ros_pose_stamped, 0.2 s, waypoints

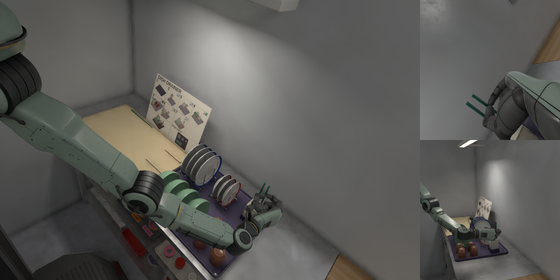R 737 -380 975, 69 71 -14, 71 -70 -8, 0, tips 22 44 129, 25 65 131, 8 53 80, -14 50 71. Base. Camera 60 -622 1729, 59 51 -63, 74 -65 16
pose: {position: {x: 0.7373, y: -0.3801, z: 0.9749}, orientation: {x: -0.706, y: -0.266, z: -0.594, w: 0.279}}
gripper: {position: 0.0000}
thumb: {thumb_x: 0.0221, thumb_y: 0.0441, thumb_z: 0.1292}
index: {index_x: 0.0248, index_y: 0.0653, index_z: 0.1311}
middle: {middle_x: 0.0080, middle_y: 0.0534, middle_z: 0.0799}
ring: {ring_x: -0.0138, ring_y: 0.0498, ring_z: 0.0713}
base: {forward: 0.0000, left: 0.0000, turn_left: 0.000}

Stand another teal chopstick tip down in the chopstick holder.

pose: {position: {x: 0.7369, y: -0.3802, z: 0.9751}, orientation: {x: -0.708, y: -0.266, z: -0.592, w: 0.279}}
gripper: {position: 0.0062}
thumb: {thumb_x: 0.0221, thumb_y: 0.0381, thumb_z: 0.1292}
index: {index_x: 0.0238, index_y: 0.0738, index_z: 0.1312}
middle: {middle_x: 0.0080, middle_y: 0.0534, middle_z: 0.0819}
ring: {ring_x: -0.0138, ring_y: 0.0486, ring_z: 0.0769}
base: {forward: 0.0000, left: 0.0000, turn_left: 0.001}
